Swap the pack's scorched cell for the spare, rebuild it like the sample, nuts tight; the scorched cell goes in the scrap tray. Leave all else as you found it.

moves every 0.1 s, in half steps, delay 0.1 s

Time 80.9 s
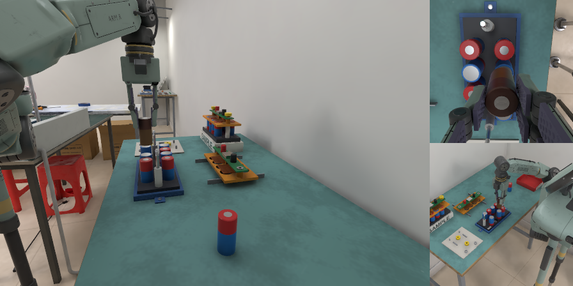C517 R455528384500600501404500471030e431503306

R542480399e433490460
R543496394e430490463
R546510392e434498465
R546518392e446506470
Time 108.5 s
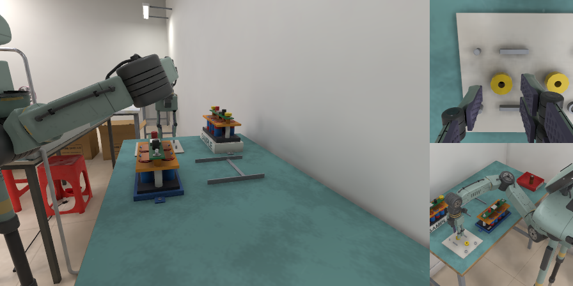C517 R452558462500600500404500471040e461505373

R500536500e504510498
R500530500
R500520500
R499512499
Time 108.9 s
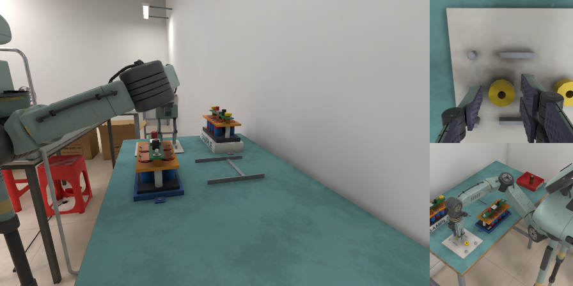C517 R452565462500600500404500471040e462508373

hold
R500500500
R500500500500500500480
hold
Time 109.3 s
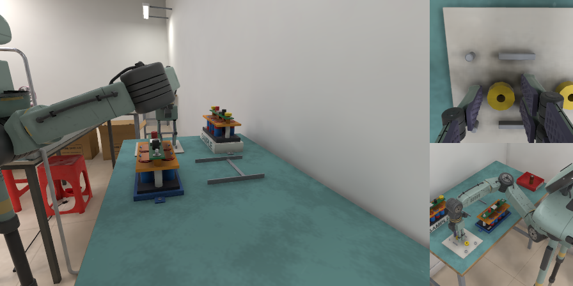C517 R452566462500600500404500471040e462509372

hold
hold
hold
hold
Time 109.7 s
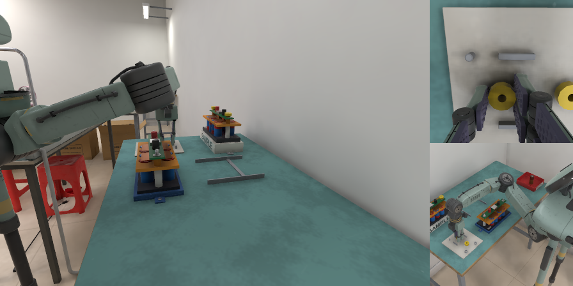C517 R452566462500600500404500471025e462509372

hold
hold
R500478500500490500500
R501456496500472500500
R501438479500440500500e497490483
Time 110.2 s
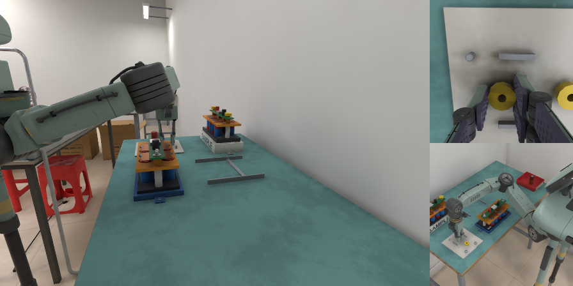C517 R452565462500600500405500469025e462509372

R501434459500410500500e498494468
R499434443500394500500e502506458
R499442438499392501500e503514456
R500444434497392500500e500510453
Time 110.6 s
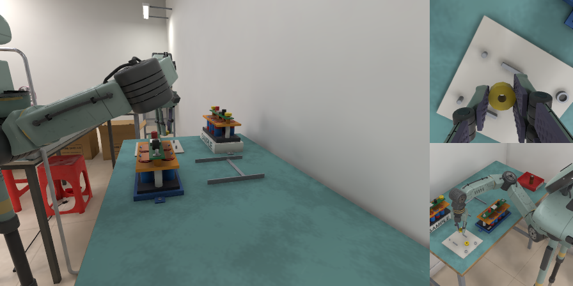C517 R451551455500600501438501421025e462508366

R500444434497392500500e492492451
R500444431500388500500e485480441
R500448428499390501500e480478440
R500456422499390501500e479486435
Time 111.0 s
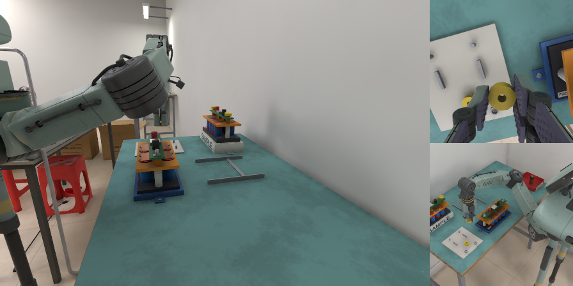C517 R451539440500600501513501401025e460507355

R500468422497392500500e476490430
R500486419499392499500e472492423
R498504424499400501500e482518430
R500520445499424501500e490526449
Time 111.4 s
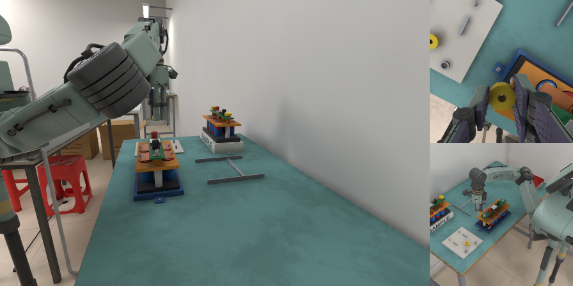C517 R451532424501600500580500440025e455505340

R501530470499450501500e491516466
R500520492500476500500e493502485
R500506497500492500500
hold
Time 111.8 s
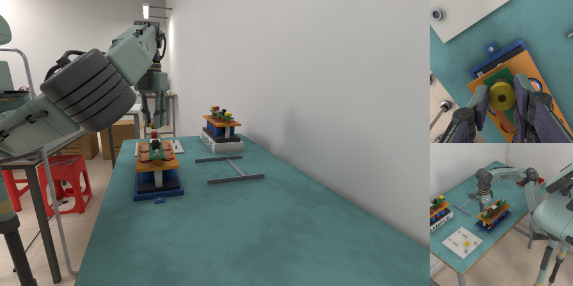C517 R451537416500600500597500476025e453509332

hold
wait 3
R500502500
R499506501
R499508501
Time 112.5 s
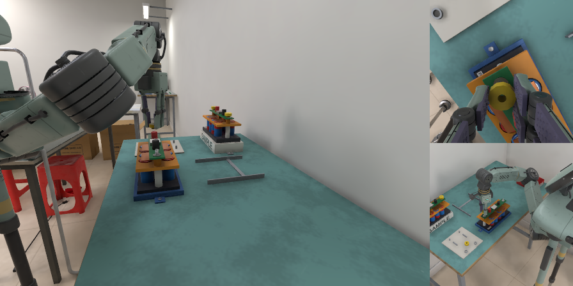C517 R451537416500600500597500476025e453509332

R499510501
R500510500
R500510500
R500510500
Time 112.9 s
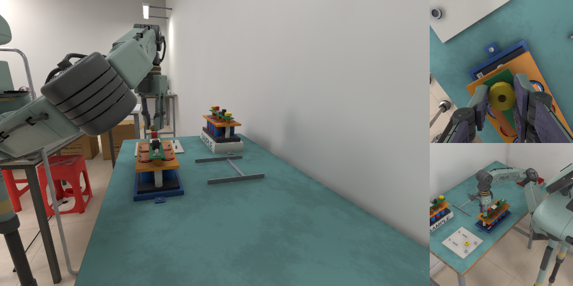C517 R451539416500600500597500476025e453510331

R500512500
hold
R500502500
R500502500
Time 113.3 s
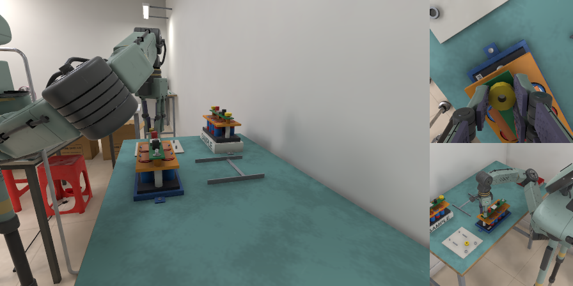C517 R451541416500600500597500476025e454511331

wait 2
R500502500500548500500e483470489
R500502500500598500500e466444481
R500502500500618500500e459434482
R500502500500620500500e469452489
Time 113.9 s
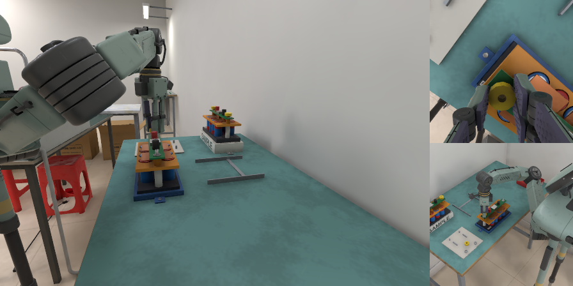C517 R451541416500600500577500436025e450505329

R499502499500618500500e487482496
R499502499500620500500e493492499
R499502499500618500500e497496500
R499502499500620500500e504504501
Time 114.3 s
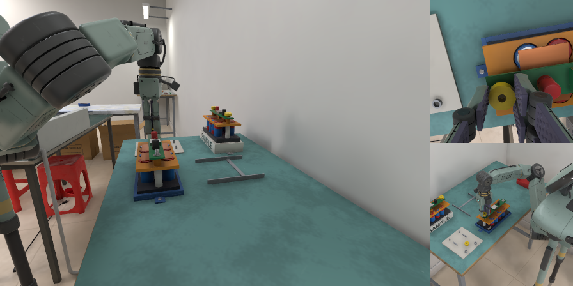C517 R451541416500600500502500400025e446499328

R499502499500622500500e509510503
R497502500500620500500e500500500
R497502500500620500500e497496500
R497502500501620501500e500502500
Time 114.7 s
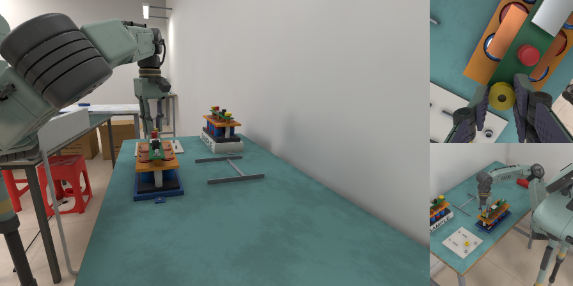C517 R451541416501600500424500435025e447499328

R499502501501620501500e501502501
R499502501500620500500e503504500
R499502501500620500500e497496500
R499502501500618500500e497496500
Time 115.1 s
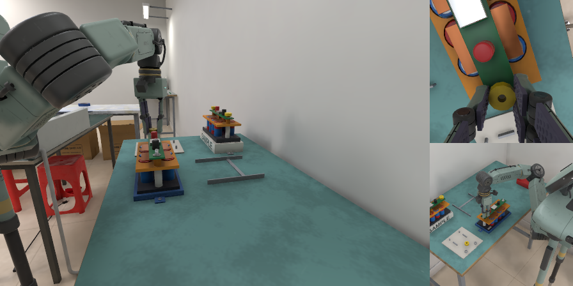C517 R451541416500600500401500517025e446499328

R499502501500618500500e503504500
R499502501500622500500e507510501
R500502503500620500500e503504500
R500502503501622499500e500500500
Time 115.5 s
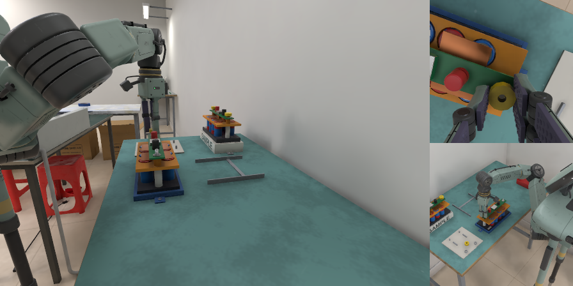C517 R451541416500600500449500586025e446499328

R500502503501620499500e497496497
R500502503500620500500e500500497
R501502501500620500500e503506500
R501502501500620500500e499500499
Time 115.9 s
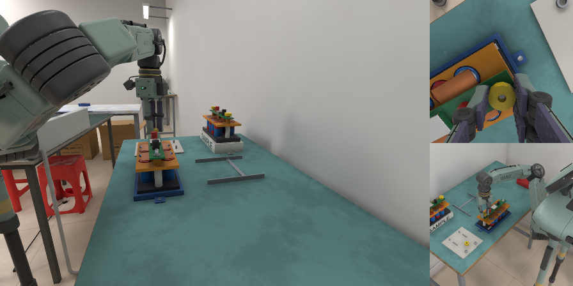C517 R451541416500600500533500594025e446498328

R501502501500620500500e494492497
R501502501500614500500
R501502501500572500500
R501502501500526500500
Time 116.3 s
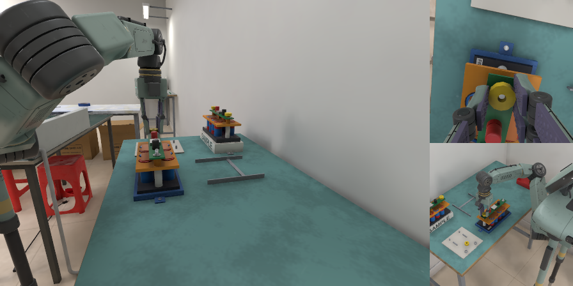C517 R451541416500600500592500540025e444496327

hold
hold
R500500500500500500500
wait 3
R500502500500450500510
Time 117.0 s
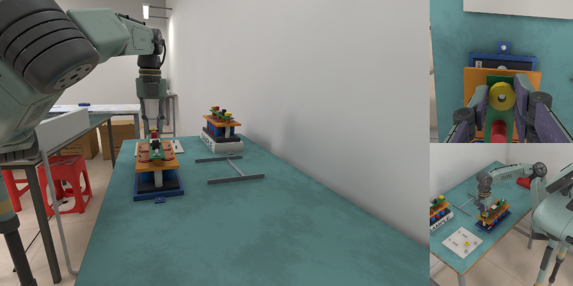C517 R451541416500600500594500535025e443494327

R501502501500402500509
R503502500500380500500e546568513
R501502499500382500500e533552512
R499500499500380500500e519530510
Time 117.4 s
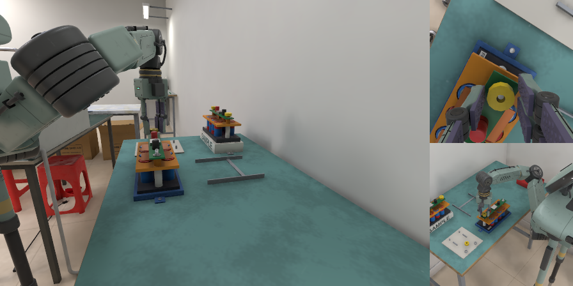C517 R451541416500600500560500580034e449504329

R500500500500378500500e506508506
R501500501500382500500e501502501
R500500500500382500500e500498500
R500500500500382500500e501500501
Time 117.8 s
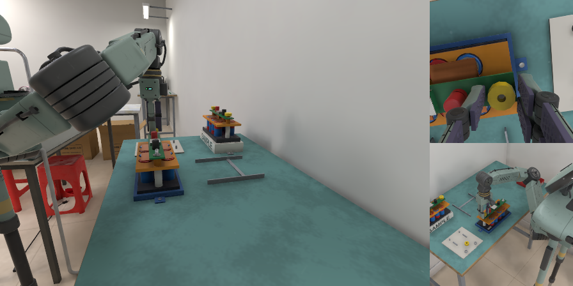C517 R451541416500600500477500597034e452508330

R500500500500380500500e499498499
R500500500500378500500e500502500
R500500500500378500500e500500500
R500500500500378500500e501502501
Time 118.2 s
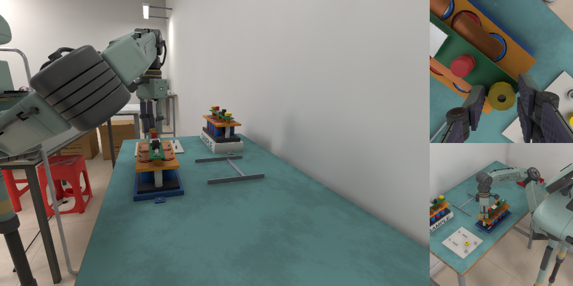C517 R451541416500600500411500546034e452508330

R500500500500382500500e499498499
R500500500500382500500e496492499
R500500500500382500500e499498499
R500500500500380500500e503506500
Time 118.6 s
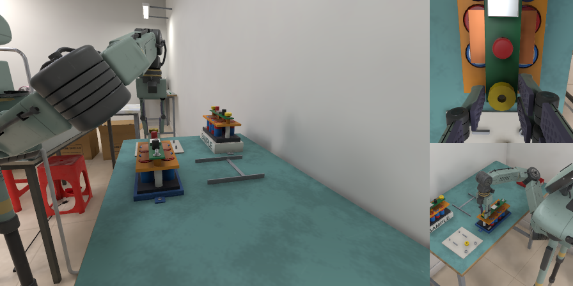C517 R451541416500600500408500460034e452507330

R500500500500382500500e501502499
R500500500500380500500e497494497
R500500500500378500500e500500497
R500500500500378500500e504508501
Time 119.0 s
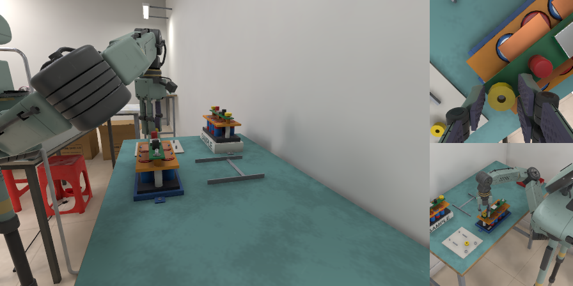C517 R451541416500600500471500404034e452507330

R500500500500378500500e501504499
R500500500500380500500e496494496
R500500500500380500500e503506500
R500500500500380500500e506510503
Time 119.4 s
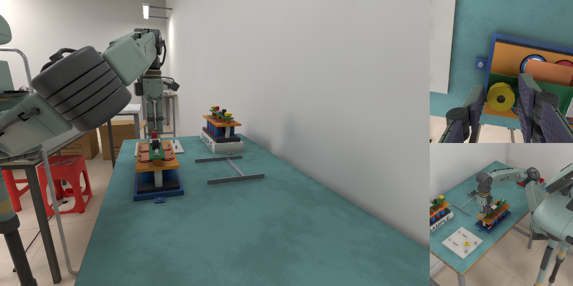C517 R451541416500600500556500417034e452508330

R500502500500398500486e509516505
R500500500500478500500
R500500500500564500500e477462486
R500500500500612500500e460434481
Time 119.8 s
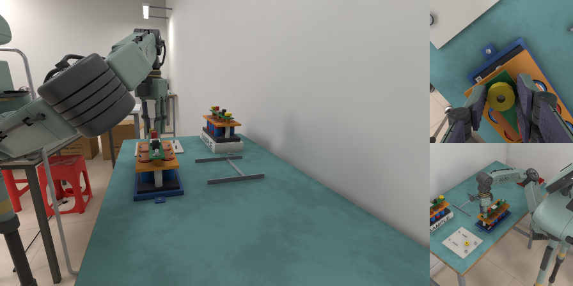C517 R451541416500600500593500463028e453510330

R501500499500620500500
R501500499500622500500e479468493
R500500500500622500500e496494499
R500500500500624500500e503506500
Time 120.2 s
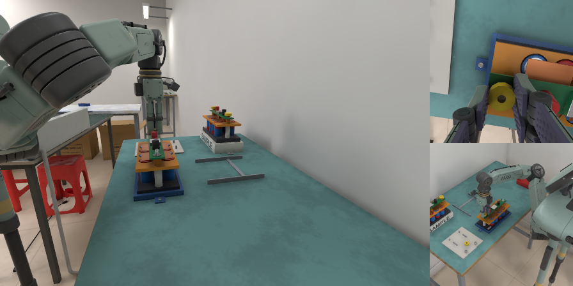C517 R451541416500600500535500406025e446499328

R500500500500620500500e501502501
R500500500500622500500e500500500
R499500499500620500500e496494499
R499500499500618500500e497496500
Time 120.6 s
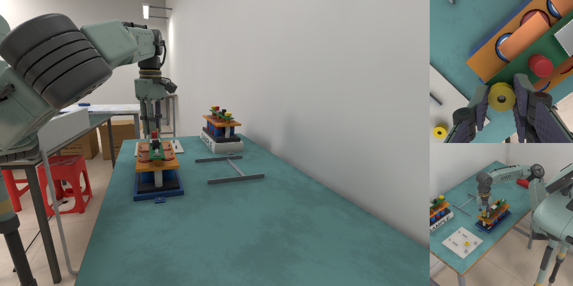C517 R451541416500600500448500414025e446499328

R499500499500620500500e501502501
R500500500500620500500e506508503
R500500500500622500500e500500500
R500500500500620500500e497496500
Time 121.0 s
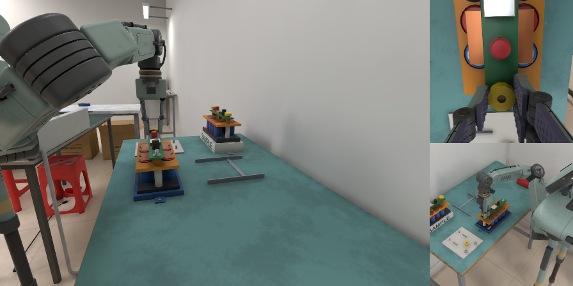C517 R451541416500600500401500485025e447499328

R500500500500620500500e499498499
R500500500500620500500e500500500
R500500500500618500500e503504500
R500500500500622500500e504506501
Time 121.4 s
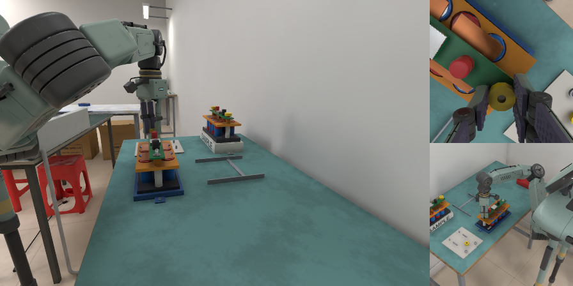C517 R451542416500600500424500565025e446499328

R500500500500622500500e497496500
R500500500500620500500e497494500
R500500500500622500500e501502501
R500500500500620500500e500500500
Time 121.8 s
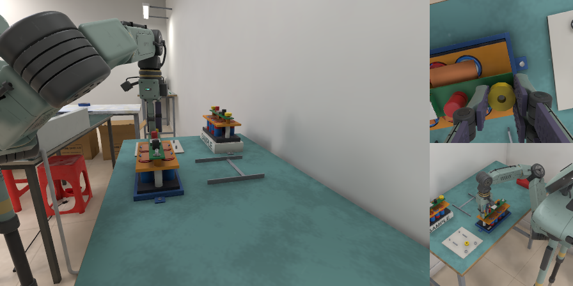C517 R451542416500600500504500600025e446499327

R500500500500620500500e493490499
R500500500500620500500e494492500
R500500500500614500500
R500500500500574500500
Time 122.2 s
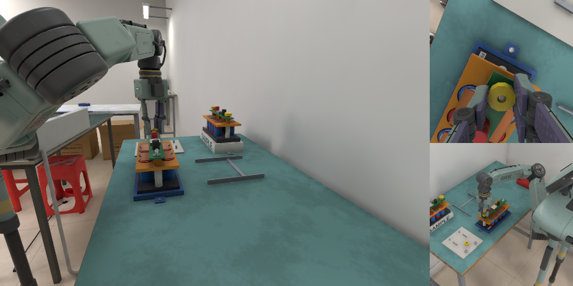C517 R451542416500600500579500562025e445498327

hold
R500500500500504500500
hold
R500500500500492500510
